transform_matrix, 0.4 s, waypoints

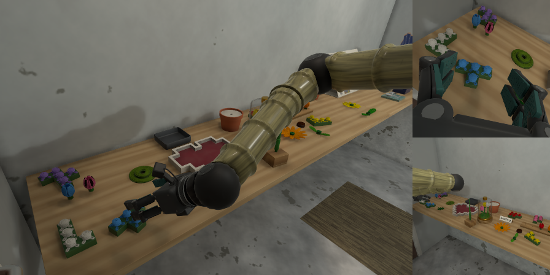R 681 140 120, 80 21 -57, 25 -97 -1, 84. Base. Camera 261 361 555, 62 -62 -49, -69 -72 3
matrix: 0.552 0.247 0.797 0.681 0.131 -0.969 0.210 0.140 0.824 -0.011 -0.567 0.120; gripper: 0.084
base: 0.000 0.000 0.000

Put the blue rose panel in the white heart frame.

matrix: 0.549 0.263 0.793 0.712 0.142 -0.965 0.222 0.156 0.824 -0.010 -0.567 0.079; gripper: 0.042
